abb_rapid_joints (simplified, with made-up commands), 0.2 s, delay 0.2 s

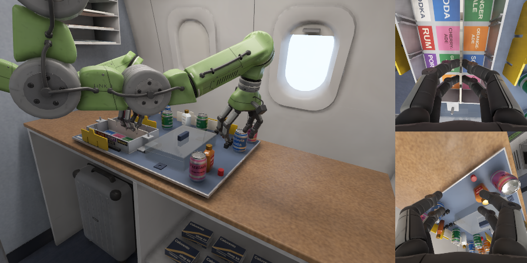R joints 31 -10 83 40 132 146 -51, 482 -390 165, 10 15 -98, -82 57 0, 69, tips 18 -43 146, 18 43 147, -18 43 147, -18 -43 147. L joints -20 -14 66 56 122 144 -38, 462 64 78, -4 3 -100, 100 -1 -4, 0, tips 18 6 146, 18 -8 146, -18 -7 146, -18 7 146. Torso joints 740. Base. Camera -151 -629 435, 79 48 -38, 54 -84 5
T_ROB_R: MoveAbsJ [31.4,-9.7,82.9,39.9,132.2,146.3,-51.0], v10, fine, tool0;
T_ROB_R: g_MoveTo 69.3;
T_ROB_R: Set_thumb [18.4,-42.8,146.4];
T_ROB_R: Set_index [18.4,42.6,146.9];
T_ROB_R: Set_middle [-18.4,42.6,146.9];
T_ROB_R: Set_ring [-18.4,-42.6,146.9];
T_ROB_L: MoveAbsJ [-19.7,-14.1,66.3,56.0,122.2,144.0,-38.0], v10, fine, tool0;
T_ROB_L: g_MoveTo 0.0;
T_ROB_L: Set_thumb [18.4,6.3,146.1];
T_ROB_L: Set_index [18.4,-7.7,145.9];
T_ROB_L: Set_middle [-18.4,-7.3,145.8];
T_ROB_L: Set_ring [-18.4,6.8,146.0];
Set_torso [740.5];
Set_base [0.0,0.0,0.0];

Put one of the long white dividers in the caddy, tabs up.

T_ROB_R: g_MoveTo 69.8;
T_ROB_R: Set_index [18.4,43.0,146.9];
T_ROB_R: Set_middle [-18.4,43.0,146.9];
T_ROB_R: Set_ring [-18.4,-42.9,146.9];
T_ROB_L: MoveAbsJ [-19.5,-14.2,66.0,56.2,122.4,143.7,-38.0], v10, fine, tool0;
T_ROB_L: Set_thumb [18.4,6.4,146.1];
T_ROB_L: Set_index [18.4,-7.8,146.0];
T_ROB_L: Set_middle [-18.4,-7.4,145.8];
T_ROB_L: Set_ring [-18.4,6.9,146.1];
